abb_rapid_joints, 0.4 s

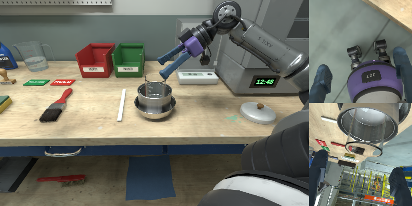R joints 119 101 -91 114 -58 72 -29, 406 -416 171, 54 56 -63, -72 69 0, 100. L joints 146 -2 -120 61 -28 98 -128, 445 -9 296, 0 0 -100, 0 -100 0, 100. Torso joints 119. Camera 102 -63 347, 58 -59 -56, -72 -70 0
T_ROB_R: MoveAbsJ [118.7,100.7,-91.0,114.1,-58.3,71.9,-29.3], vmax, fine, tool0;
T_ROB_R: g_MoveTo 100.0;
T_ROB_L: MoveAbsJ [146.1,-2.0,-119.8,61.0,-28.3,97.9,-128.5], vmax, fine, tool0;
T_ROB_L: g_MoveTo 100.0;
Set_torso [118.9];

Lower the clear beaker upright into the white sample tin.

T_ROB_R: MoveAbsJ [123.4,105.9,-85.9,109.2,-54.9,85.3,-32.7], vmax, fine, tool0;
T_ROB_L: MoveAbsJ [146.1,-2.0,-119.8,60.7,-28.3,98.1,-128.6], vmax, fine, tool0;
Set_torso [117.4];
